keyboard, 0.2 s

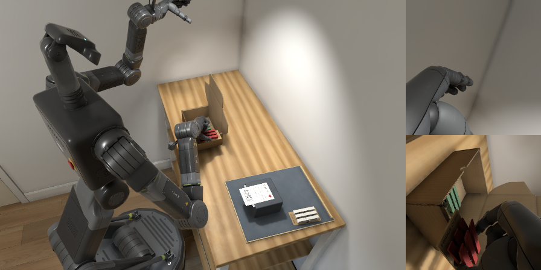R 7 928 901, 62 76 19, -29 0 96, 28, tips 15 17 124, 15 75 125, 6 45 63, -10 42 56, -22 42 51. L -66 498 1199, 88 43 19, 4 34 -94, 96, tips 15 12 123, 21 -106 124, 4 -106 125, -13 -107 122, -28 -104 102. Base. Camera 1048, -1 72 70, 100 1 0

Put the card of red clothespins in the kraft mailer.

R> a16 w44 x15
